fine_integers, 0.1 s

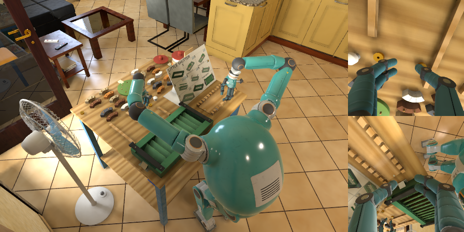R 357 -187 175, 5 19 -98, -97 24 0, 36, tips 0 -27 145, 12 26 146, -12 26 146. L 645 254 58, -1 0 -100, -48 88 1, 37, tips 0 28 146, 12 -26 146, -12 -26 146. Base. Camera -371 607 1122, 58 -34 -74, -51 -86 0
35699,-18655,17477,-18340,23460,1793,3608,0,-2730,14500,1151,2563,14613,-1152,2613,14626,64516,25415,5762,7695,-30400,-68,3726,0,2791,14566,1152,-2641,14629,-1151,-2649,14620,0,0,0

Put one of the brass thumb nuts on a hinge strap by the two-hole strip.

35699,-18631,17458,-18340,23460,1792,3672,0,-2761,14507,1152,2600,14621,-1152,2650,14634,64451,25828,5764,6313,-30720,-72,3737,0,2803,14564,1152,-2567,14624,-1152,-2573,14614,-6,-19,5
